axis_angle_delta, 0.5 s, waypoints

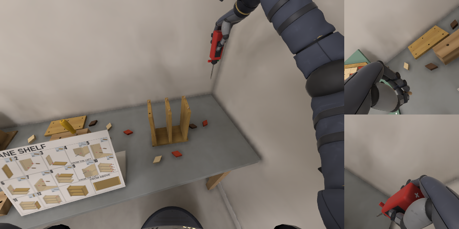R 702 -198 483, 0 0 -100, 97 25 0, 34, tips 25 29 122, 23 79 125, 4 78 125, -12 65 120, -27 73 109. L 325 777 222, 0 1 -100, -97 -26 0, 0, tips 15 -39 124, 24 -53 126, 7 -52 125, -10 -40 64, -22 -39 57. Base. Head 0 47. Camera 130 0 670, 68 0 -73, 0 -100 0

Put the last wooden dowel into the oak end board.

right position: 0.0 0.0 0.1; rotation: 0.55 -0.83 0.04 0.1; gripper: 1.9; thumb: 0.1 4.6 -2.8; index: -0.2 -3.6 -1.1; middle: 0.1 -1.2 -0.3; ring: 0.0 0.0 0.0; little: 0.0 0.0 0.0
left position: 10.6 -10.8 7.9; rotation: 0.00 -0.01 -1.00 20.9; thumb: 0.0 -0.1 0.0; index: 0.0 0.2 0.0; middle: 0.0 0.1 0.0; ring: 0.0 0.0 0.0; little: 0.0 0.0 0.0
base: 0.0 0.0 0.0
